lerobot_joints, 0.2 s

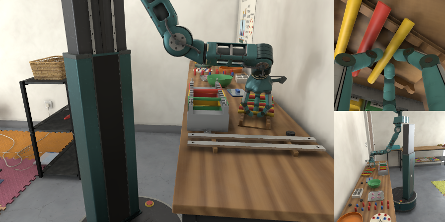R joints -39 23 65 47 -77 98, 366 358 33, -6 12 -99, 40 -90 -14, 19, tips 0 -20 153, 14 8 152, -15 9 152. Torso joints 767. Base. Camera 770 -505 355, -67 66 -33, 70 71 -1
{"j1.pos": -38.9, "j2.pos": 22.5, "j3.pos": 64.7, "j4.pos": 47.5, "j5.pos": -77.4, "j6.pos": 98.1, "grip.pos": 13, "thumb_x.pos": 0.0, "thumb_y.pos": -20.4, "thumb_z.pos": 152.8, "index_x.pos": 14.4, "index_y.pos": 8.3, "index_z.pos": 152.0, "middle_x.pos": -14.8, "middle_y.pos": 8.6, "middle_z.pos": 152.0, "t1.pos": 766.9, "forward.pos": 0.0, "left.pos": 0.0, "turn_left.pos": 0.0}

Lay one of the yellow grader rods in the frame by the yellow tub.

{"j1.pos": -38.9, "j2.pos": 22.5, "j3.pos": 64.7, "j4.pos": 47.4, "j5.pos": -77.4, "j6.pos": 98.1, "grip.pos": 0, "thumb_x.pos": 0.0, "thumb_y.pos": -8.4, "thumb_z.pos": 146.8, "index_x.pos": 2.4, "index_y.pos": 1.3, "index_z.pos": 145.0, "middle_x.pos": -2.8, "middle_y.pos": 1.6, "middle_z.pos": 145.0, "t1.pos": 766.9, "forward.pos": 0.0, "left.pos": 0.0, "turn_left.pos": 0.0}
